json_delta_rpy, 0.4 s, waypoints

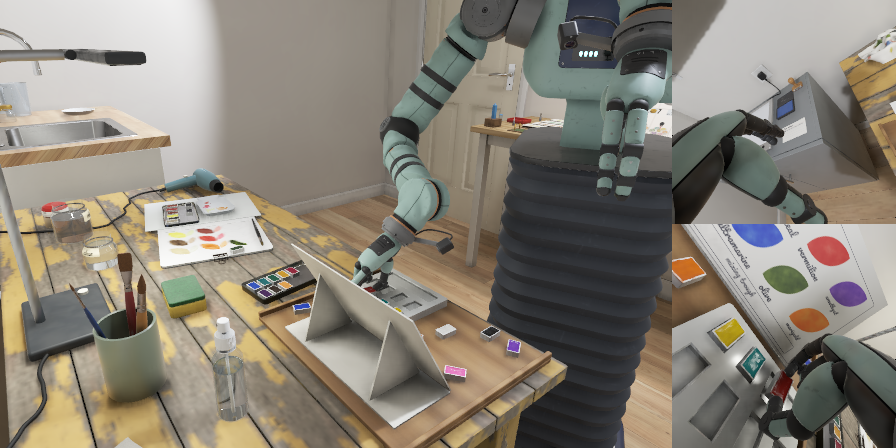R 405 -333 778, -1 -21 -98, 89 -44 9, 15, tips 14 20 90, 14 58 91, 5 38 53. L 566 -3 1090, 0 0 -100, -100 0 0, 81, tips 13 10 103, 18 -89 104, 3 -89 105. Base. Camera 1067 -34 1209, -81 -44 -37, -48 88 -1

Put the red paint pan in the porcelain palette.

{"right": {"position": {"x": -1.0, "y": 1.8, "z": -4.0}, "rotation": {"roll": -0.1, "pitch": -0.1, "yaw": -0.1}, "grip": 0.01, "thumb": {"thumb_x": -0.2, "thumb_y": 4.0, "thumb_z": -1.6}, "index": {"index_x": 1.0, "index_y": -6.8, "index_z": -2.5}, "middle": {"middle_x": 0.0, "middle_y": -0.5, "middle_z": 0.7}}, "left": {"position": {"x": 0.4, "y": 0.9, "z": -0.1}, "rotation": {"roll": -0.1, "pitch": -0.1, "yaw": 0.0}}, "base": {"forward": -0.6, "left": 0.0, "turn_left": 0.0}}
